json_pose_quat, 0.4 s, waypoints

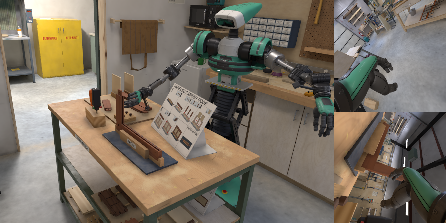R 681 -324 149, 90 -41 -17, 44 87 22, 74, tips 15 2 125, 23 92 126, 6 91 125, -10 40 66, -21 39 60. L 555 663 262, 5 7 -100, -83 -55 -8, 40, tips 15 -19 124, 23 -75 125, 6 -74 125, -10 -40 66, -22 -39 60. Base. Camera 1732 749 700, -76 -54 -37, -60 80 6
{"right": {"position": [0.681, -0.324, 0.149], "rotation": [0.640, 0.245, 0.726, -0.066], "gripper": 0.074, "thumb": [0.015, 0.002, 0.125], "index": [0.023, 0.092, 0.126], "middle": [0.006, 0.091, 0.125], "ring": [-0.010, 0.040, 0.066], "little": [-0.021, 0.039, 0.060]}, "left": {"position": [0.555, 0.663, 0.262], "rotation": [0.043, -0.881, 0.471, -0.006], "gripper": 0.040, "thumb": [0.015, -0.019, 0.124], "index": [0.023, -0.075, 0.125], "middle": [0.006, -0.074, 0.125], "ring": [-0.010, -0.040, 0.066], "little": [-0.022, -0.039, 0.060]}, "base": [0.000, 0.000, 0.000]}

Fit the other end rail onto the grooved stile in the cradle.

{"right": {"position": [0.650, -0.395, 0.135], "rotation": [0.531, 0.436, 0.725, -0.057], "thumb": [0.015, 0.003, 0.125], "middle": [0.006, 0.092, 0.126]}, "left": {"ring": [-0.010, -0.040, 0.065], "little": [-0.020, -0.039, 0.060]}}
